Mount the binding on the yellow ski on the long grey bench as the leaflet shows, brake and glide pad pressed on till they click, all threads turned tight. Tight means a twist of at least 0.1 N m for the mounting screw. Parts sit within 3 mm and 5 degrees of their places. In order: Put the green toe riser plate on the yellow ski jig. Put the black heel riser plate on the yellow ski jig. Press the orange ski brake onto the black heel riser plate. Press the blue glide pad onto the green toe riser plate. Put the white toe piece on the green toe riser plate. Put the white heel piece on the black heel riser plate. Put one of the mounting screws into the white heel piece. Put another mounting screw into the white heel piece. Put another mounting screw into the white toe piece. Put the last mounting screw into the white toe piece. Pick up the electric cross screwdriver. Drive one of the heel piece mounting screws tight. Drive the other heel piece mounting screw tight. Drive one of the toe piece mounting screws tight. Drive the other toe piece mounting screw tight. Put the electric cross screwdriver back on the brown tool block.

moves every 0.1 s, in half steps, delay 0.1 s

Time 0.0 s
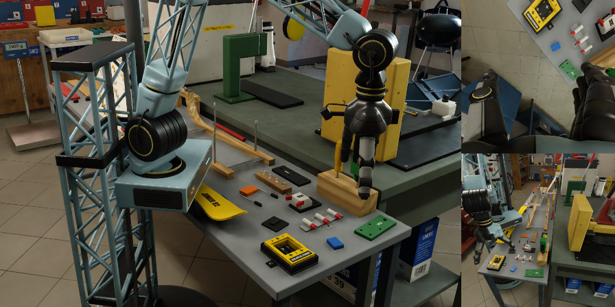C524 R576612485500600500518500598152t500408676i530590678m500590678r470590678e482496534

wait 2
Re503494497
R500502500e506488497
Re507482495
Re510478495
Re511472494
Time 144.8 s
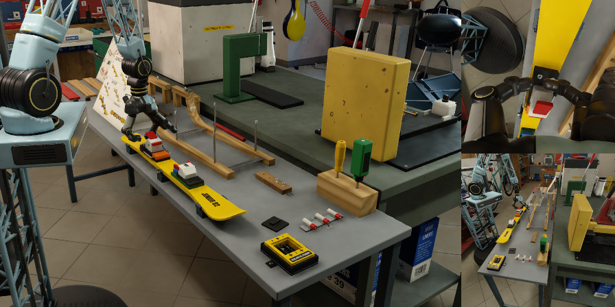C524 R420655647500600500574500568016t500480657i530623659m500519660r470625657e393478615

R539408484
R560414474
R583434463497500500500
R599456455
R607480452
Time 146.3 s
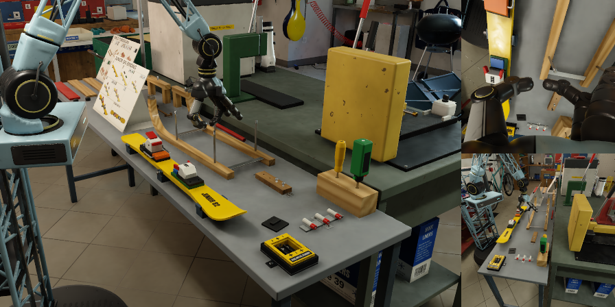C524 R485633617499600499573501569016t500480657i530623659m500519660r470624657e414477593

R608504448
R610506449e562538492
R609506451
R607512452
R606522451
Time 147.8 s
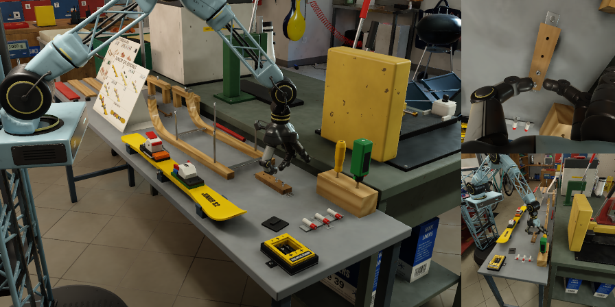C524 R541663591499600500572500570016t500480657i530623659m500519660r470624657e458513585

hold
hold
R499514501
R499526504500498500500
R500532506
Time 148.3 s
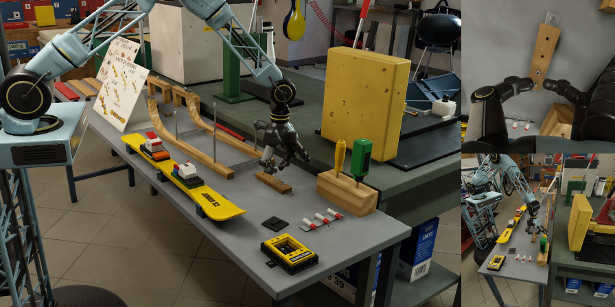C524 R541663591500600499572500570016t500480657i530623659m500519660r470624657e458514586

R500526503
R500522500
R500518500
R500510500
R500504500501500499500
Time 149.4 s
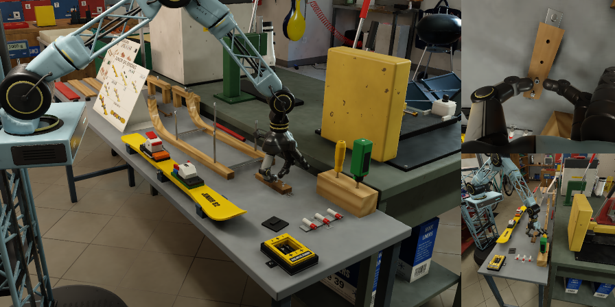C524 R541670592500600500571500570016t500480657i530623659m500519660r470624657e461518586

Re500502506
hold
hold
R500498500
Rt500503500i500502498m500497500
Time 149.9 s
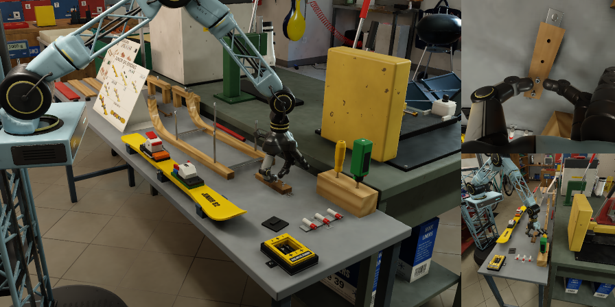C524 R541670592500600500571500570016t500480657i530623659m500519660r470624657e461518587

Rt500505500m500495500
Rm500495500
Rt500504500m500495500
Rt500503500m500495500
Rt500503500m500495500
Rt500501500m500498500
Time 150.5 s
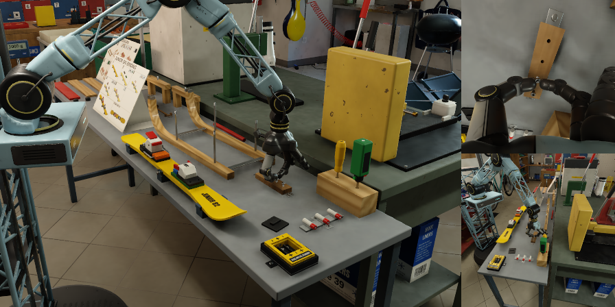C524 R541670592500600500571500570004t500485658i530622659m500512660r470624657e461518587

Rt500500499i500502498m500497498
Rt500502498i500499501m500494496r500497503
Rt500504497i500494505m500492495r500492507
R500496500i500492507m500493496r500491508
R500490500t500505497i500491507m500492496r500491507
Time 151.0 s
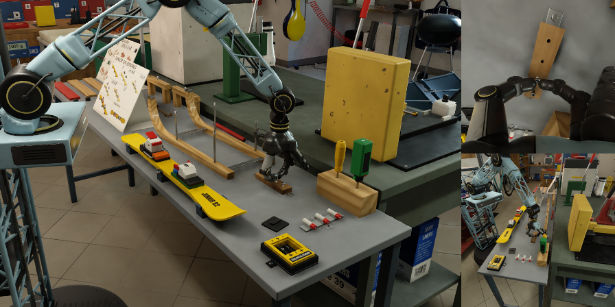C524 R541670592500600500571500570003t500484658i530620661m500511660r470622660e461518587

R500484500i500493505r500491506
R500482500i500495503r500493505
R500482500i500497502r500492505
R500482500r500492505
R500486500
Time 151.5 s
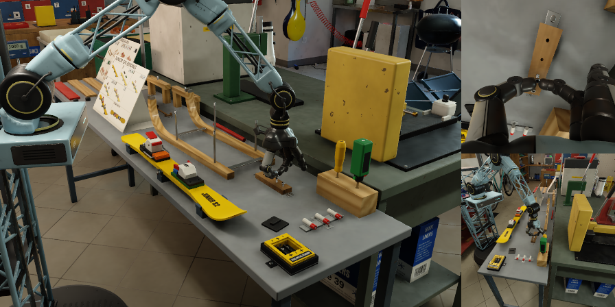C524 R541667592500600500571500570003t500484658i530605672m500511660r470608670e460516586

hold
Rr500497501
R500500500
Rr500497501
R496498499r500496502
R471492493r500495502
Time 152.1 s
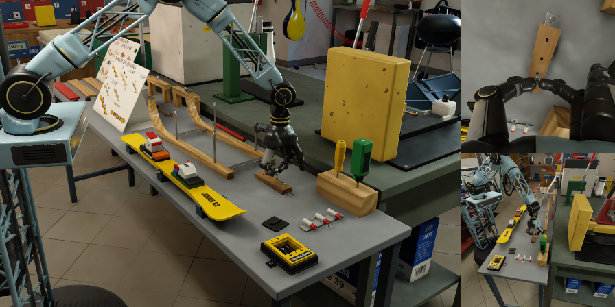C524 R541665592500600500571500570003t500484658i530605672m500511660r470600674e459515586

R444486484500502500500
R417478478
R404474474
R397474473499502501500
R396472471
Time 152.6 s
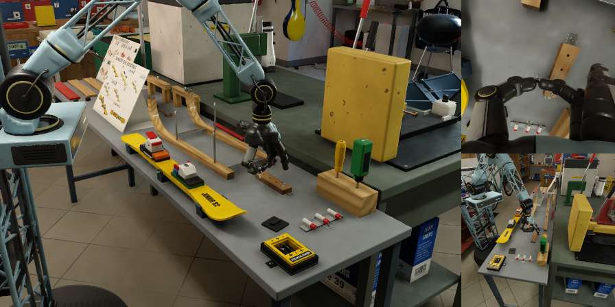C524 R524661587500600500572499570003t500484658i530606672m500511660r470595676e452504584

R394474473499502501500
R393474472
R393474472499502501500
R396472471
R397474473
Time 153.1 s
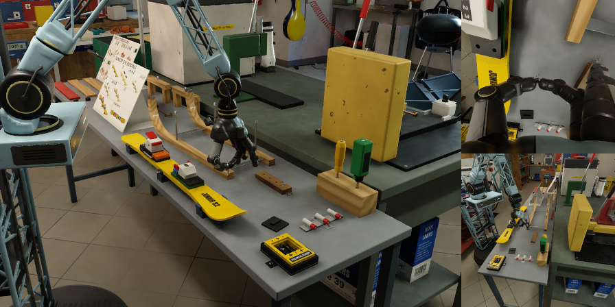C524 R498654580501600500573500569003t500484658i530606672m500511660r470595676e437489579

R400478473500502503500
R418494476
R441510484
R470514491
R489508498
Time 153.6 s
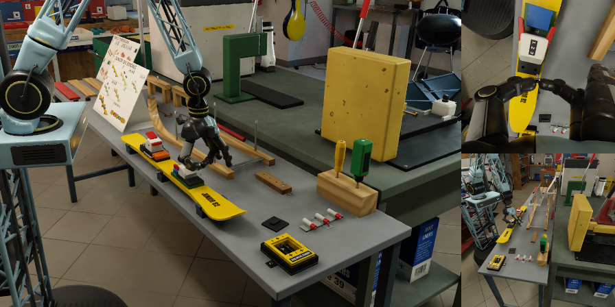C524 R477652575500600500573500568003t500484658i530606672m500511660r470595676e425480575

hold
hold
hold
R499508501
R497514503
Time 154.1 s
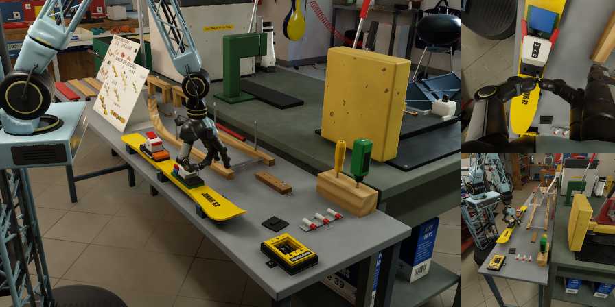C524 R477653574500600500573500568003t500484658i530606672m500511660r470595676e426480575

R499516501
R501510501501502499500
R501506499
R501506499
R500506500
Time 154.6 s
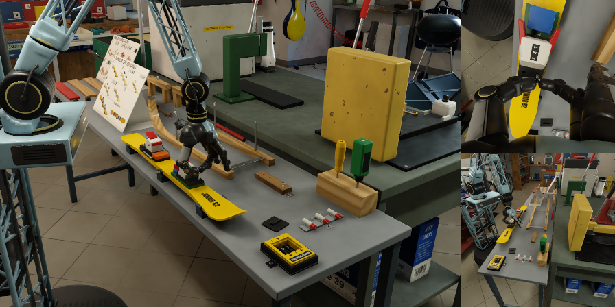C524 R477656575500600500574500567003t500484658i530606672m500511660r470595676e428482575

R500506500
R499504499
hold
hold
hold
R500504500
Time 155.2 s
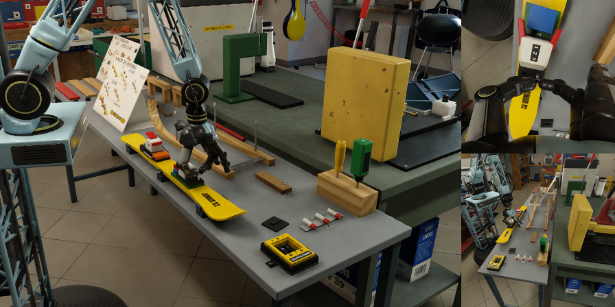C524 R476657575500600500574500567003t500484658i530606672m500511660r470595676e429482575

R500510500
R500514500
R500512500
R500506500
hold
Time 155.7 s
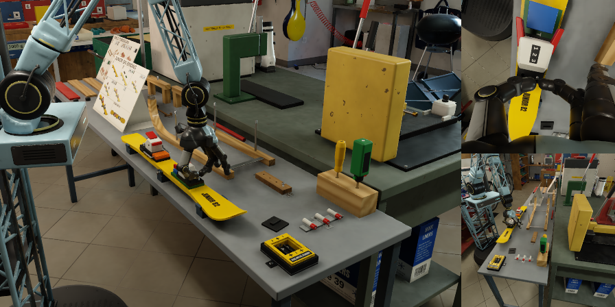C524 R477659575500600500574500567003t500484658i530606672m500511660r470595676e431484575

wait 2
Rt500503499i500501499m500496498
Rt500501500i500501500m500499500
Rt500499500i500501500m500501500
hold
Rt500498500m500502500
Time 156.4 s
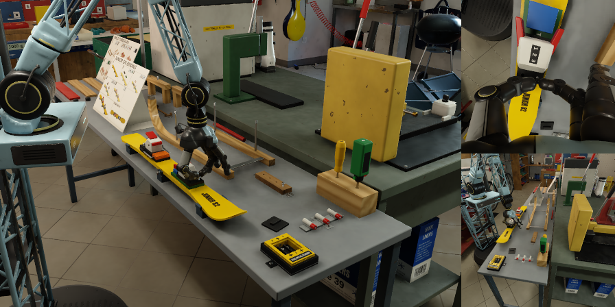C524 R477659575500600500574500567003t500484658i530606672m500511661r470595676e431484575

Rt500496500i500506496m500505500r500510495
Rt500494500i500508495m500507500r500519489
Rt500496500i500513490r500520488
Rt500498500i500508494r500518488
Rr500511492
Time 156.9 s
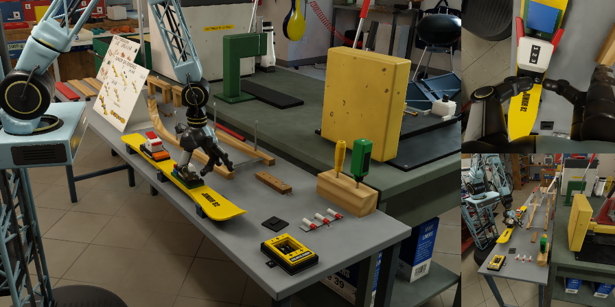C524 R477659575500600500574500567015t500479658i530612667m500518661r470614665e431484575

Ri500512490r500507494
Ri500510491r500504496
Ri500508493
hold
Ri500505496r500501499
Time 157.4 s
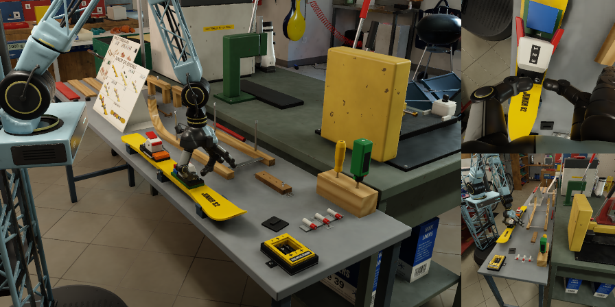C524 R477659575500600500574500567016t500479658i530621660m500519661r470624657e431484575

R500496500
R500480500i500501498
R504464501e469480510
R524458503e474484514
R551468507500504500500e493498513
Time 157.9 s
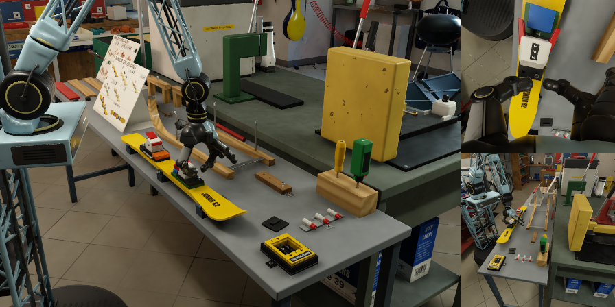C524 R477655575500600500574500567016t500479658i530624657m500519661r470624657e428482575

R584490510500506500500i500500501e525518512
R602508513500508500500e550538516
R612520514500508500500i500500501e563550517
R614522515499508499500e563552517
R612522514499508499500e561556516
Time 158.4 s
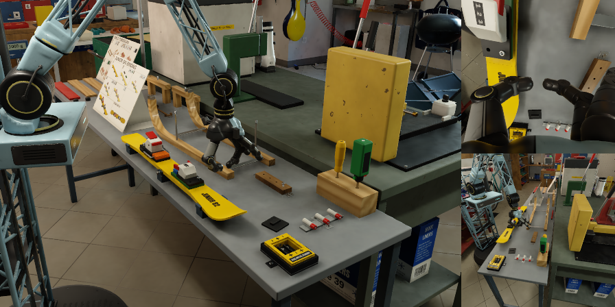C524 R500654578500600500578500563016t500479658i530624657m500519661r470624657e435487579

R612520514500508500500i500501499e560556515
R614520515501508499500
R614520515500508497500
R611520516500508497500i500502498
R607520514500508497500
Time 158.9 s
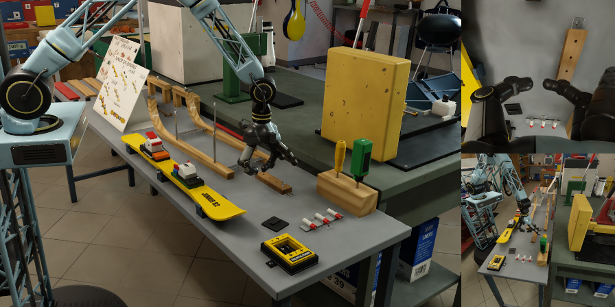C524 R528659582499600499582501557016t500479658i530623658m500519661r470624657e450502583

R594518511501508499500
R572514507
R541506506
R514502502
hold
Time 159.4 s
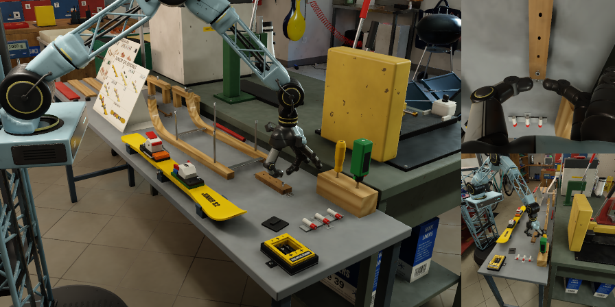C524 R546663584499600500584501554016t500479658i530623659m500519661r470624657e461516584

R499500499
hold
R500506500
R500518500500502497500
R500528500
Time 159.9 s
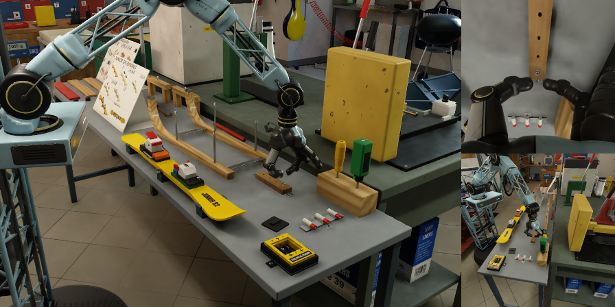C524 R546664584500600500585500553016t500479658i530623659m500519661r470624657e461517584

R499526501
R499520501i500503497
R500518500
R500514500
R500508500
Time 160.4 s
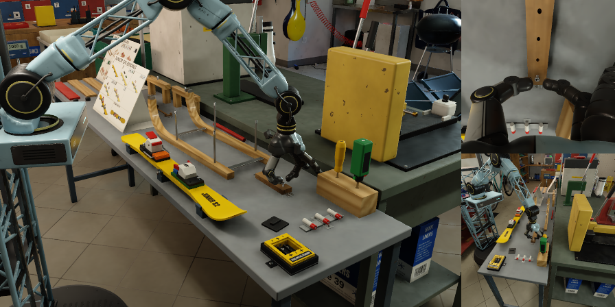C524 R546669584501600500585499553016t500479658i530623659m500519661r470624657e463519585

hold
hold
Rt500502500i500502498m500498500
Rt500505500m500494500
Rt500505500
Rt500505500m500494500
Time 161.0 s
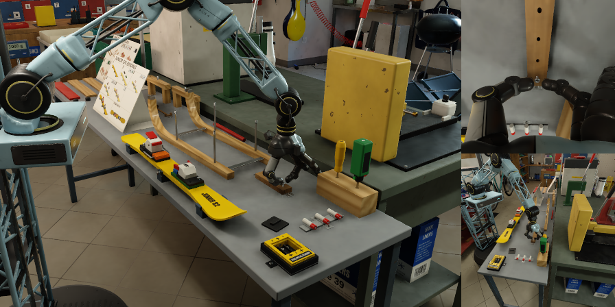C524 R546670584501600500585499553011t500481658i530622660m500515661r470624657e463520585

Rt500504500m500494500
Rt500504500m500494500
Rt500501500m500499500
Rt500501498m500496497r500499501
Rt500502497i500499500m500493495r500496504
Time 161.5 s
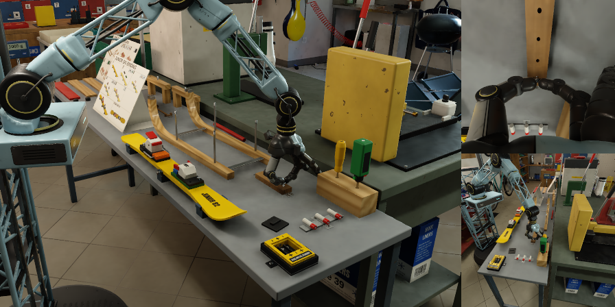C524 R546670584501600500585499553003t500485659i530621660m500511662r470624657e463520585

Rt500504496i500495504m500491494r500493506
Ri500493506m500492495r500492506
R500492500t500506497i500494504r500492506
R500486500i500496503r500492506
R500482500i500496503m500491495r500492505
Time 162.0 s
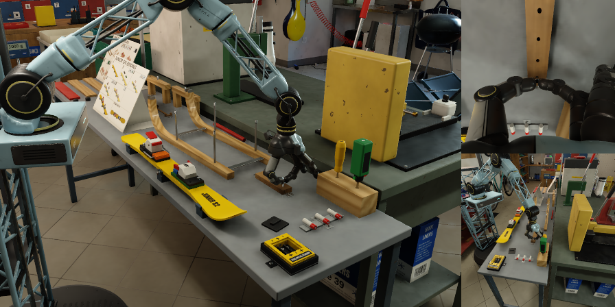C524 R546669584501600500585499553003t500484658i530611668m500510661r470615664e463520585

R499482499i500494504r500492505
R500482500i500497502r500492505
R500484500r500492505
R500490500i500499500r500492505
Ri500499500r500491504
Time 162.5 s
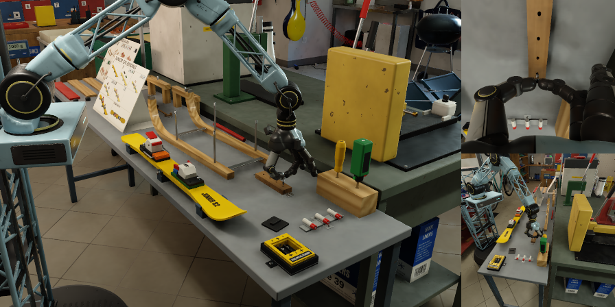C524 R546665584501600500585499553003t500484658i530607671m500510661r470603672e461517584

Ri500498501
Ri500495503r500496502
hold
R484494496
R459488492500502500500e477470504
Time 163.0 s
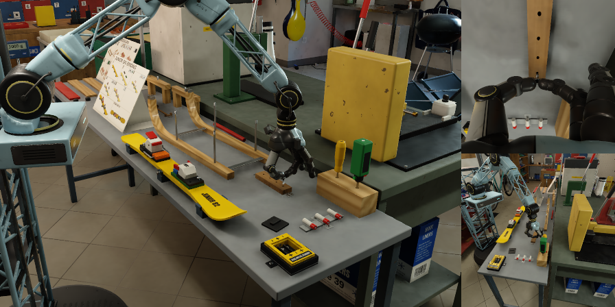C524 R546665584501600500585499553003t500484658i530602674m500510661r470595676e461517584

R429480486500504500500e462450503
R407476482500506500500
R397472478499506501500
R393470480500506503500
R393472480500506503500
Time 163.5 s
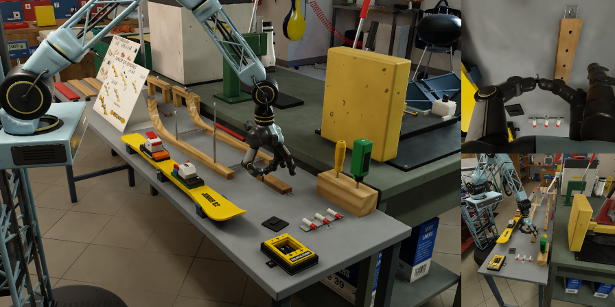C524 R526659580501600500587499549003t500484658i530601674m500510661r470595676e451504584

R392472479500506503500
R392472479499508501500
R393470480499508501500
R393472480500506503500
R393472480500506503500
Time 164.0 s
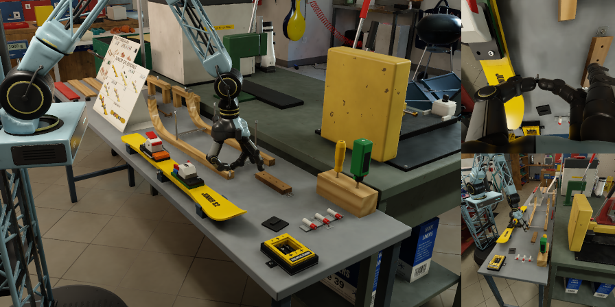C524 R499652575501600500590499544003t500484658i530601674m500510661r470595676e436488580

R393474480500506503500
R395478481500506503500e436458493
R407496482500506503500e459474494
R434524486500506503500
R463536493
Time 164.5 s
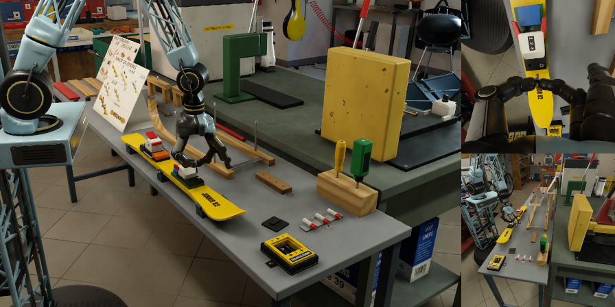C524 R474648570501600500592499539003t500484658i530601674m500510661r470595676e420477576

R486524498
R496506499
hold
hold
hold
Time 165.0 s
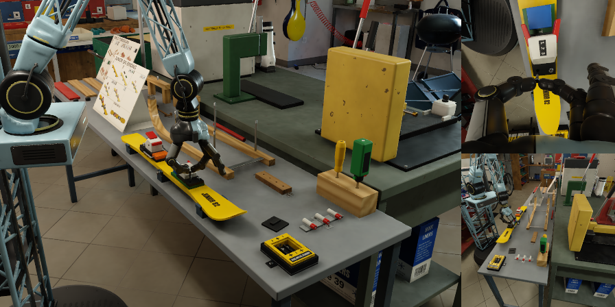C524 R471652569500600500592500538003t500484658i530601674m500510661r470595676e423478576

hold
R499506504
R497514509499502499500
R497516509
R499512504
R499508499
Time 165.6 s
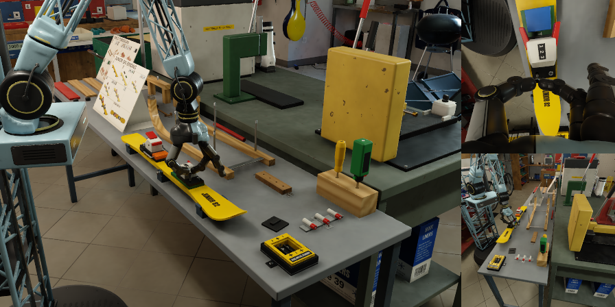C524 R470655571500600500593500538003t500484658i530601674m500510661r470595676e424480577

R500506497
R500506500
R500506500
R500506500
hold
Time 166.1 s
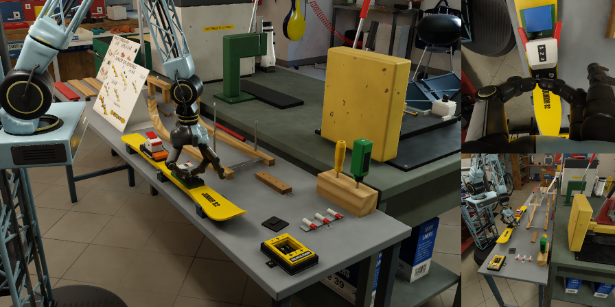C524 R470656571500600500593500538003t500484658i530601674m500510661r470595676e426481577

hold
hold
R500504500
R500508500
R500512500
R499512499
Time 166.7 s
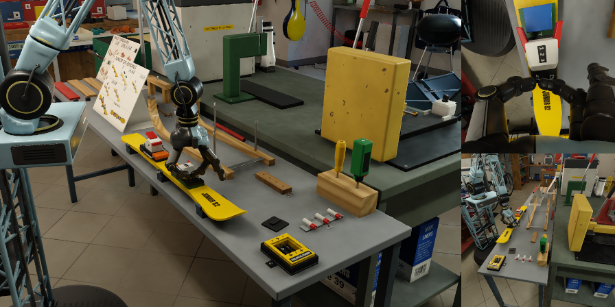C524 R470658571500600500593500538003t500484658i530601674m500510661r470595676e427481577

R499508499
hold
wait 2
Rt500503499m500496498
Rt500501500m500499500
Rt500499500m500501500
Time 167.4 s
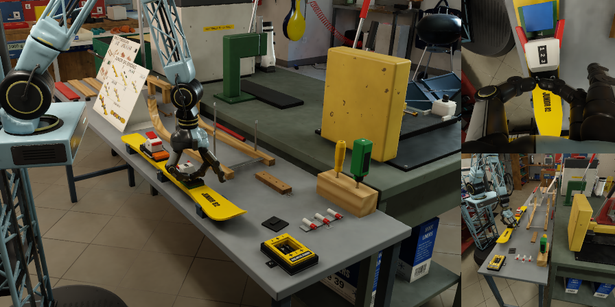C524 R470659570500600500593500538003t500484658i530601674m500510661r470595676e429482577

hold
Rt500498500m500502500
Rt500496500i500510494m500506500r500512493
Rt500494500i500513491m500508500r500519490
Rt500496499i500513491m500506499r500520488
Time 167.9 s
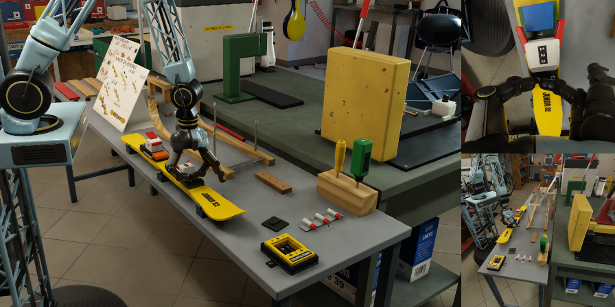C524 R470659571500600500593500538007t500482658i530603673m500513661r470597675e429482577

Rt500499500i500512491r500516489
Ri500512491r500506495
Rr500506495
Ri500505496r500506495
Ri500502498r500506495
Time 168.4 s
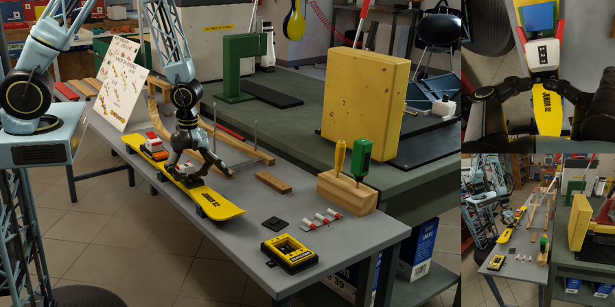C524 R470659571500600500593500538016t500479658i530622659m500518660r470619662e429482577

hold
Ri500501499
R500498500i500503497
R500488500
R500476500
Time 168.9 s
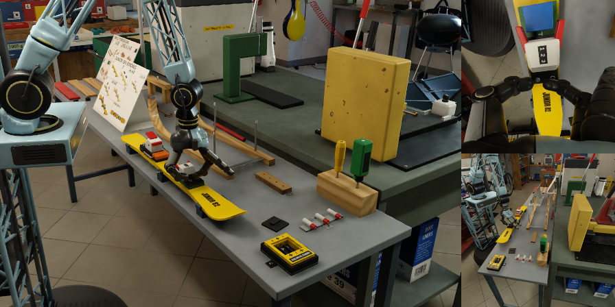C524 R470659571500600500593500538016t500479658i530622659m500519660r470624657e429482577

R500472500
R500476500
R500486500
hold
hold
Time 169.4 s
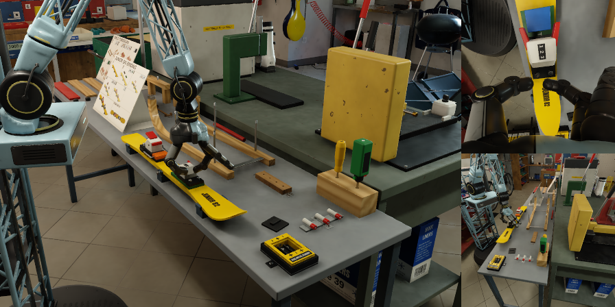C524 R470654571501600500593500538016t500479658i530622659m500519660r470624657e424479577

hold
Rt500497503i500502498m500503503r500499501
Rt500483514i500495504m500518514r500491507
Rt500460521i500486510m500544521r500480514
Rt500442516i500478514m500558515r500472517
Rt500447505i500482510m500551503r500476513
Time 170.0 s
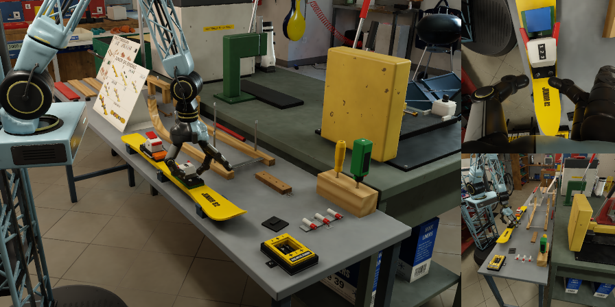C524 R470654571500600500593500538051t500464672i530614666m500538675r470615665e424479577

Rt500464497i500491504m500529497
Rt500481496i500500499m500513497r500493503
Ri500504497m500505499
Rt500496499
R511488500t500502499i500497498m500496500r500496500
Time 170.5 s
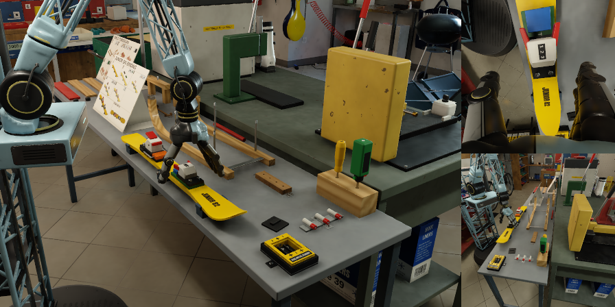C524 R470654571500600500593500538152t500409677i530590680m500590678r470591678e424479577

R531466496497498500500t500506500i500494498m500492500r500492501
R558452494496496499500t500509499i500490497m500490499r500490500
R586452492494496497500t500510500i500493498m500490500r500490500
R603460489491498497500t500509500i500493499m500490500r500490500
R610462490491496497500t500508500i500492500m500490500r500490500
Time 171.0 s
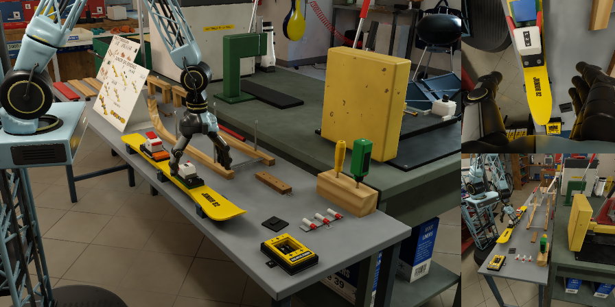C524 R480646569501600497592500539138t500417676i530579678m500579678r470579678e421478579

R609462489491496495500t500507500i500490500m500489500r500490500
R607460487491496495500t500507499i500490500m500489500r500489500
R609462489493496496500t500507499i500489500m500489500r500489500
R609460492493496496500t500507500i500489500m500489500r500489500e532526519
R609462489491496495500t500508500i500489500m500489500r500489500
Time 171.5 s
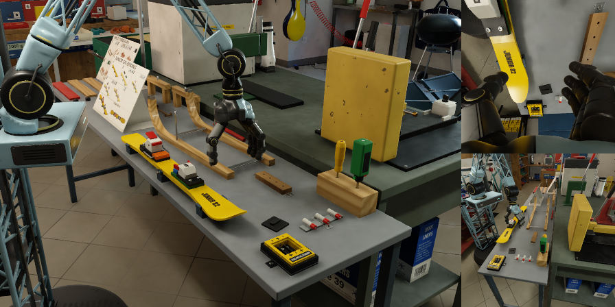C524 R508636567504599491591500542110t500429676i530565678m500562678r470563678e427482583

R609460489491496495500t500509500i500489500m500489500r500489500
R609460489491496495500t500510500i500489500m500489500r500489500
R608462486493496496500t500510500i500488500m500489500r500489500
R607462487494496495500t500510500i500490500m500495500r500495500
R609462489493496493500t500510500i500495500m500496500r500495500
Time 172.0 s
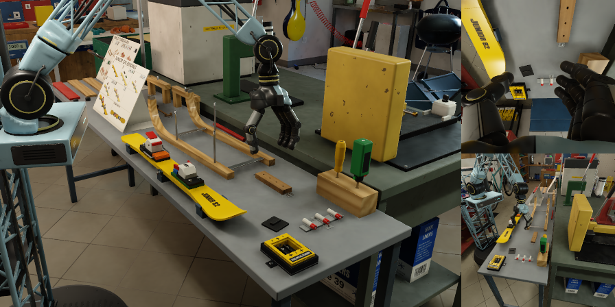C524 R535626564507598484589501545082t500440676i530548678m500546678r470546678e437491586

R609460489493496493500t500510500i500497500
R609460489491496495500t500510500
R607462487491496495500t500501500i500497500m500498500r500498500
R607462487493496493500t500504499i500496499m500497499r500497499
R609460489493496493500i500499500m500500499r500500499e554564498
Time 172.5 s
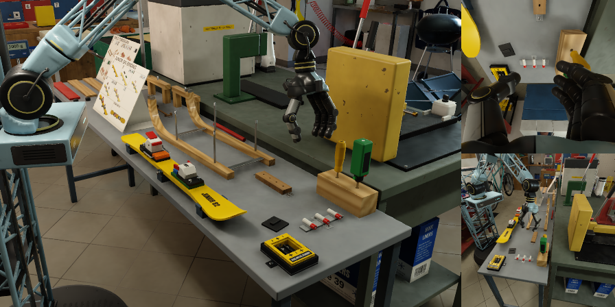C524 R563616561511597478588501548066t500453676i530542678m500542678r470542678e450502586

R609460489493494493500t500502500m500499500r500499500e558572494
R604472490493494496500t500502500m500501500r500501500e560582488
R597486489494496495500t500502500i500501500
R587506491494496495500m500501500r500501500
R563534493
